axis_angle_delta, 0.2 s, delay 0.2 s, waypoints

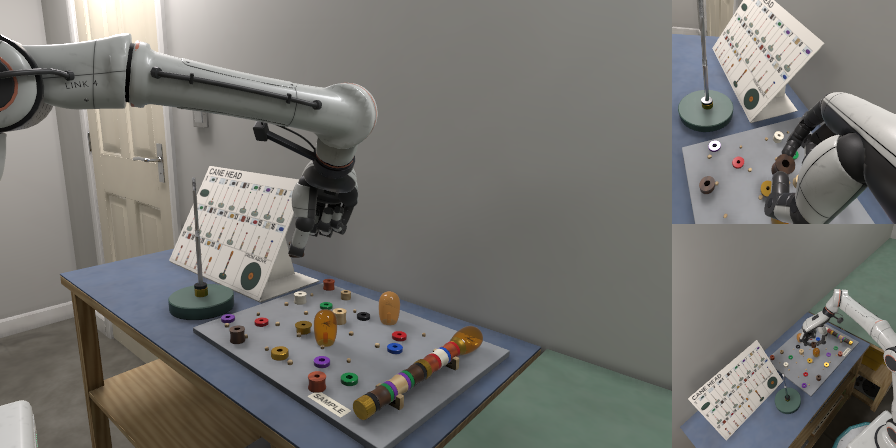R 617 23 178, -22 15 -97, 59 81 -1, 11, tips 25 43 154, 25 86 156, 9 63 89, -14 60 80, -31 59 72. Base. Camera 220 -689 429, 54 80 -24, 83 -56 0

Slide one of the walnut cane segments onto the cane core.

position: -2.8 9.2 6.5; rotation: 0.91 0.40 0.11 0.5; gripper: 0.0; thumb: 0.1 0.6 -0.2; index: 0.1 -0.4 -0.2; middle: 0.0 0.1 -0.1; ring: 0.0 0.1 0.0; little: 0.0 0.0 0.0
base: 0.0 -0.1 0.0
